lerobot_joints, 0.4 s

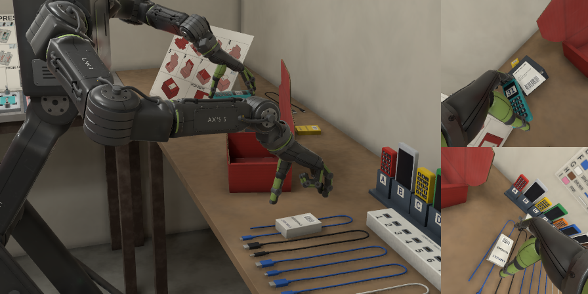R joints 54 60 -64 91 68 -47 9, 543 -316 884, -1 0 -100, 93 36 0, 96, tips 15 -12 123, 24 106 124, 6 106 125, -10 40 66, -21 39 59. L joints 43 74 -58 129 38 -69 66, 422 299 931, 1 0 -100, -99 -12 -1, 96, tips 16 14 122, 21 -110 122, 4 -109 125, -13 -109 121, -28 -101 104. Torso joints 458. Base. Camera 356 -1595 1471, 2 94 -35, 100 -2 -1
{"right_j1.pos": 53.5, "right_j2.pos": 60.1, "right_j3.pos": -64.5, "right_j4.pos": 90.7, "right_j5.pos": 67.6, "right_j6.pos": -46.9, "right_j7.pos": 8.7, "right_grip.pos": 100, "right_thumb_x.pos": 14.6, "right_thumb_y.pos": -12.5, "right_thumb_z.pos": 122.8, "right_index_x.pos": 23.6, "right_index_y.pos": 105.8, "right_index_z.pos": 124.3, "right_middle_x.pos": 6.2, "right_middle_y.pos": 106.1, "right_middle_z.pos": 125.2, "right_ring_x.pos": -9.8, "right_ring_y.pos": 40.3, "right_ring_z.pos": 65.9, "right_little_x.pos": -21.0, "right_little_y.pos": 39.1, "right_little_z.pos": 59.3, "left_j1.pos": 43.3, "left_j2.pos": 74.2, "left_j3.pos": -58.2, "left_j4.pos": 129.1, "left_j5.pos": 38.4, "left_j6.pos": -68.9, "left_j7.pos": 66.2, "left_grip.pos": 100, "left_thumb_x.pos": 15.7, "left_thumb_y.pos": 13.7, "left_thumb_z.pos": 122.2, "left_index_x.pos": 20.9, "left_index_y.pos": -110.1, "left_index_z.pos": 122.5, "left_middle_x.pos": 3.8, "left_middle_y.pos": -109.0, "left_middle_z.pos": 124.6, "left_ring_x.pos": -12.7, "left_ring_y.pos": -108.7, "left_ring_z.pos": 120.9, "left_little_x.pos": -27.6, "left_little_y.pos": -101.1, "left_little_z.pos": 103.6, "t1.pos": 458.0, "forward.pos": 0.0, "left.pos": 0.0, "turn_left.pos": 0.0}

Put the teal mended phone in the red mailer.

{"right_j1.pos": 53.5, "right_j2.pos": 60.1, "right_j3.pos": -64.5, "right_j4.pos": 90.7, "right_j5.pos": 67.6, "right_j6.pos": -46.9, "right_j7.pos": 8.7, "right_grip.pos": 100, "right_thumb_x.pos": 14.7, "right_thumb_y.pos": -12.4, "right_thumb_z.pos": 122.4, "right_index_x.pos": 23.5, "right_index_y.pos": 104.9, "right_index_z.pos": 124.3, "right_middle_x.pos": 6.1, "right_middle_y.pos": 106.3, "right_middle_z.pos": 125.1, "right_ring_x.pos": -9.8, "right_ring_y.pos": 40.4, "right_ring_z.pos": 65.4, "right_little_x.pos": -21.6, "right_little_y.pos": 38.9, "right_little_z.pos": 59.3, "left_j1.pos": 38.5, "left_j2.pos": 69.6, "left_j3.pos": -61.4, "left_j4.pos": 136.2, "left_j5.pos": 29.1, "left_j6.pos": -73.5, "left_j7.pos": 71.9, "left_grip.pos": 98, "left_thumb_x.pos": 13.0, "left_thumb_y.pos": 9.0, "left_thumb_z.pos": 122.8, "left_index_x.pos": 20.3, "left_index_y.pos": -100.7, "left_index_z.pos": 125.6, "left_middle_x.pos": 4.8, "left_middle_y.pos": -104.2, "left_middle_z.pos": 125.5, "left_ring_x.pos": -11.6, "left_ring_y.pos": -105.9, "left_ring_z.pos": 121.7, "left_little_x.pos": -27.5, "left_little_y.pos": -101.1, "left_little_z.pos": 103.5, "t1.pos": 457.9, "forward.pos": 0.0, "left.pos": 0.0, "turn_left.pos": 0.0}
